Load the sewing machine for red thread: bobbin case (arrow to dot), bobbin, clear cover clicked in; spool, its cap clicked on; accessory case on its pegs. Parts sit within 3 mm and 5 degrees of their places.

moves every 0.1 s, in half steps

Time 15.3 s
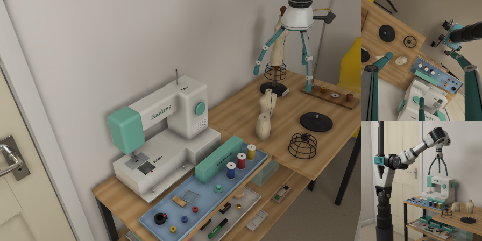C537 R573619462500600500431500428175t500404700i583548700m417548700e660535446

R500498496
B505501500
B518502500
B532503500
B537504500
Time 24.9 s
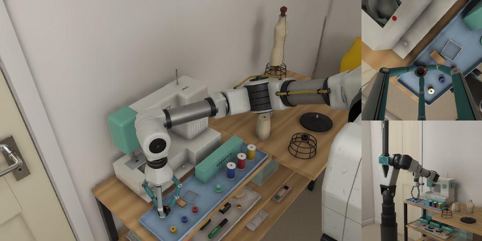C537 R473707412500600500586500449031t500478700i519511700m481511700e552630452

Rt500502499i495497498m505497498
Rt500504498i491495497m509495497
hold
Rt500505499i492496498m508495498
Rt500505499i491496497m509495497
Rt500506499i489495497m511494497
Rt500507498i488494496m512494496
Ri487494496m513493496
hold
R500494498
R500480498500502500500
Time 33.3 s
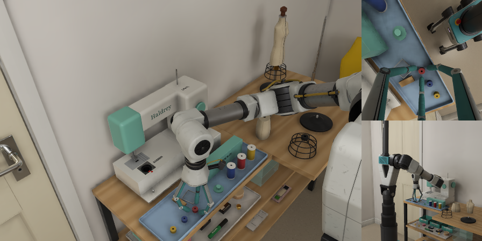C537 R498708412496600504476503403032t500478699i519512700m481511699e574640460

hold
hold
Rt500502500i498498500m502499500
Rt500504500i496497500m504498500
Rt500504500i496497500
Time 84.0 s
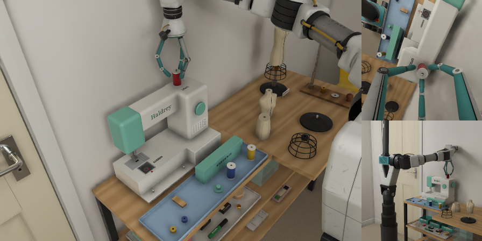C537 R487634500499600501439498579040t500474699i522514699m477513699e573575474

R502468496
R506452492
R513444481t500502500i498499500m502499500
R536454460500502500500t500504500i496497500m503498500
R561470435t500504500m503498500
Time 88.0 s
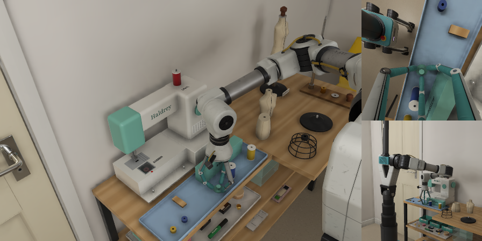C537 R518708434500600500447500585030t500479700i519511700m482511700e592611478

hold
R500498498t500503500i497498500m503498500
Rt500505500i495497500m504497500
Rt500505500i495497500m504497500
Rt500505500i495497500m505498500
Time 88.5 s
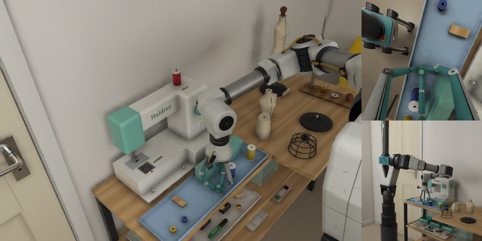C537 R518708434499600500447500585019t500484700i514508700m486508700e592611478

Rt500505500i495497500m505498500
Rt500505500i495497500m505498500
Rt500501500i499500500m505497500
Rt500505498i493496497m506496497
Rt500510496i486492494m512493494
Rt500513495i483491493m514492493
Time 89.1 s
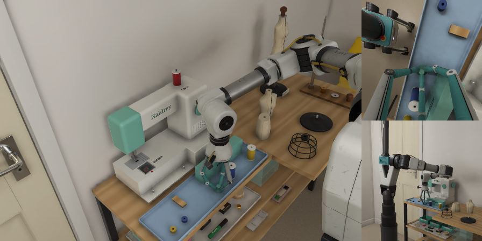C537 R518708434499600500447500585012t500488699i511506700m490506699e592611478

Ri484491493
Rt500511496m515491494
Ri484490493
Ri483490493m516491493
Rt500511496
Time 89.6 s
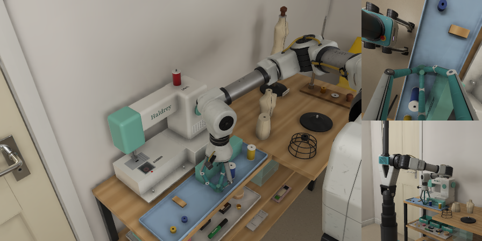C537 R518708434499600500447500585011t500489699i510506699m490506699e592611478

hold
Rt500512496i482490492m517491493
R500490498
R500478498
R500452498
R500420500
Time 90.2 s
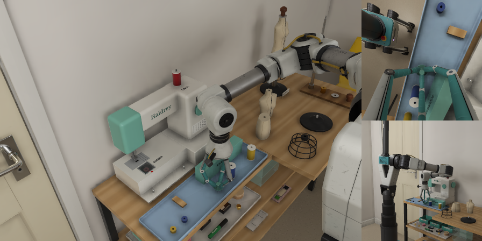C537 R518704434499600500447500585010t500489699i510506699m490506699e592610478

R499388512
R495366532
R492354554e533424515
R489350569
R488348579500500500500
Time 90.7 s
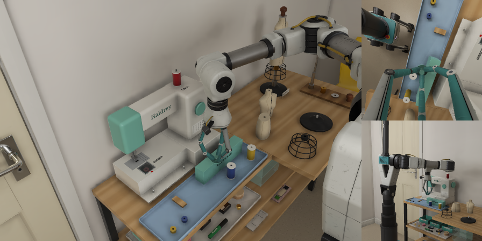C537 R517678443499600500447500585010t500489699i510506699m490506699e596598481

R488350581
R488350581
R488350581502500502500
R488350581
R488350581
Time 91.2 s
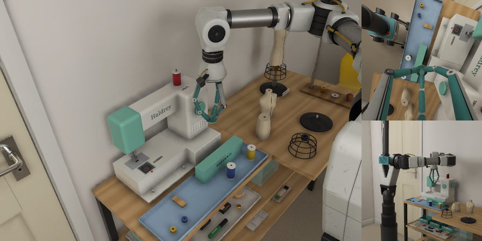C537 R514649460498600500447499585010t500489699i510506699m490506699e601585481

R484352583e500438496
R478358587e486438493
R460374596e469440489
R439396607502500502500e445452486
R417428614
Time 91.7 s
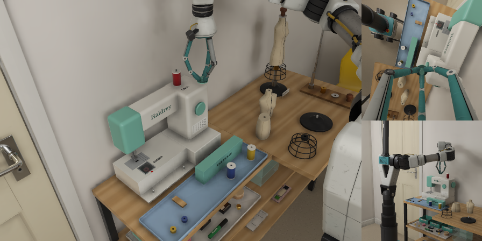C537 R507624479498600500447499585010t500489699i510506699m490506699e597573480

R399460617
R397484609
R406498594
R427508571
R454518544
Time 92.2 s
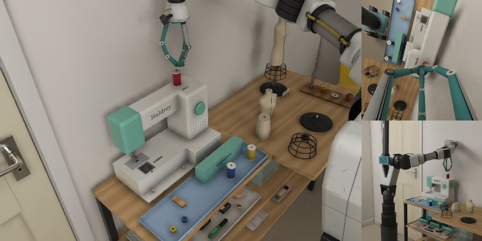C537 R489622498498600500447499585010t500489699i510506699m490506699e576570474

R475522521i481491492m518491493
R490518508
hold
R500502498502500502500
R500500496
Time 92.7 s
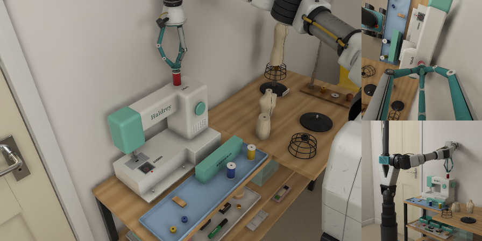C537 R487625501497600501447497585010t500489699i510506699m490507699e572571473

hold
hold
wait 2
R502500494502500498500
R502504494
R500506494
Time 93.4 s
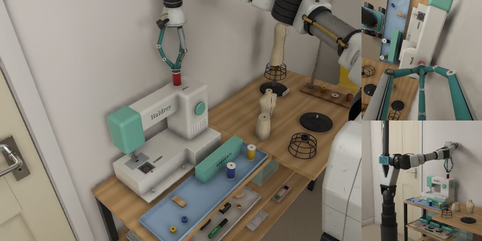C537 R487625501497600502447497585010t500489699i510506699m490507699e573571473

R500510496
R500510496
R502512496
R502512496
R500512496
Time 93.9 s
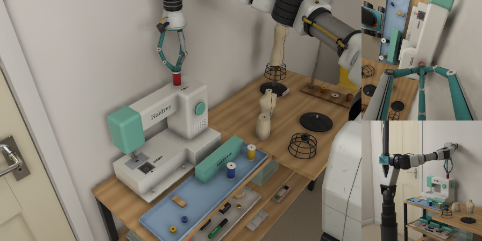C537 R487628500498600502447497585010t500489699i510506699m490507699e573572474

R500512496
R500514496
R500518498
R500522498t500510497i482490492
R500526498
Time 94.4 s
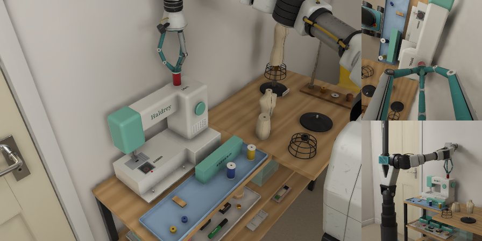C537 R487628500497600502447496585010t500489698i510507699m490507699e573573474

R500530498t500512496i483489493m517489493
R498498498
R500498498
hold
hold
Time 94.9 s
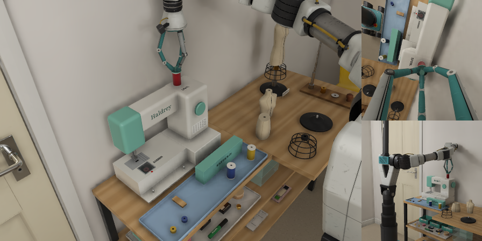C537 R487628501498600502447497585010t500490698i510506699m489507699e573573473

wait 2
Rt500508497i488493496m511494496
Rt500502499i497498499m503499499
Rt500499500i501500500m499500500
Rt500499500i501501500m499500500
Rt500498500i502501500m498501500
Rt500498500i502501500m498501500
Rt500495500i505502500m496502500
Rt500494501i506503501m495503501
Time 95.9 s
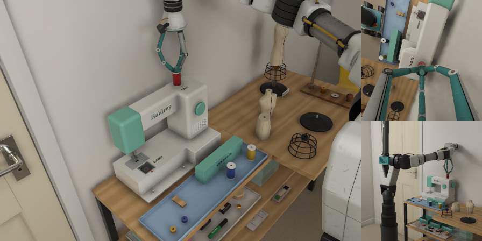C537 R487629501498600502447497585020t500484698i514508699m486509699e573573474

Rt500494501i506503501m494503501
Rt500497501m495502501
R500494496i502501500
R502482496t500501500i499499500m501499500
R506470490t500496500i503501500m498501500
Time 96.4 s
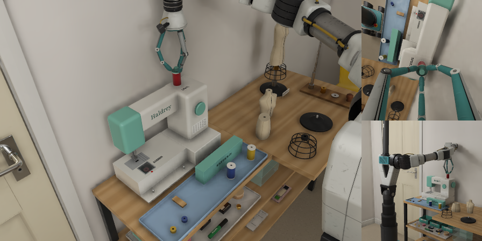C537 R487628501498600502447497585029t500480700i518511700m481511700e573572474

R521466475500498500500t500490500i508504500m493504500
R542470456500496500500t500485500i512507500m488507500
R569478431500494500500t500484500i514509500m486508500
R592490408500492500500t500486500i512507500m487507500
R607508391498490498500
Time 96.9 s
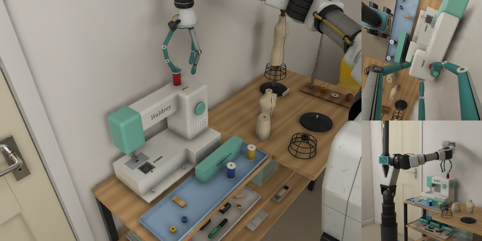C537 R498623490497600503444496583071t500458700i536521700m464521700e584571477

R609534389498488498500
R596572400498486496500m499501500
R576610416498484496500
R553640437496484496500e559564511
R538656452496484496500e544568508
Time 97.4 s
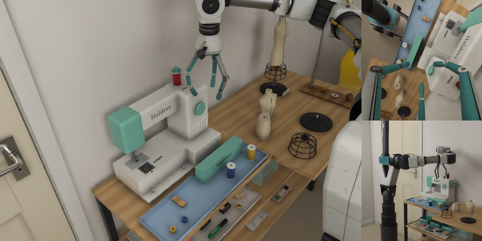C537 R514641473498600502436498577074t500456700i538521700m462522700e602580481

R528662463496486496500e532566505
R524664465498486498500
R523664467498488498500
R523660467500488500500
R519646473500490500500
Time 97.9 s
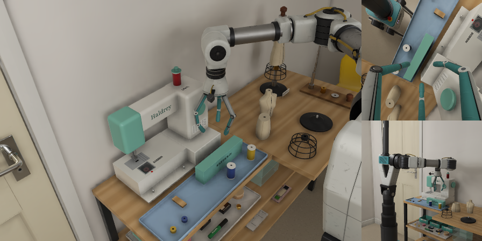C537 R519670468500600500430500571074t500456700i538521700m462522700e606593482

R515624477
R509590486500496500500
R504560492
R502532496
hold
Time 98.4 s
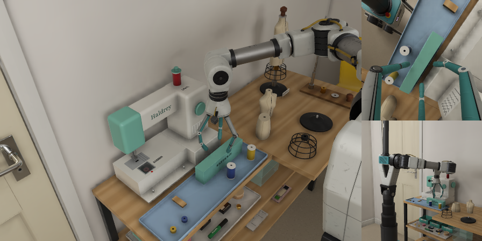C537 R521689465500600500428500569074t500456700i538521700m462522700e606601481

R500504498
hold
hold
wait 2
R500506496
R500516496
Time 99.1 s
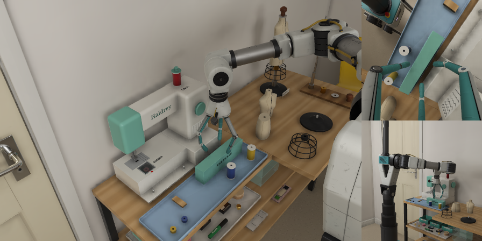C537 R520690465500600500428500569074t500456700i538521700m462522700e606601481

R500528496
R500532496500502500500
R500528496
R498520496
R498510498500500500500
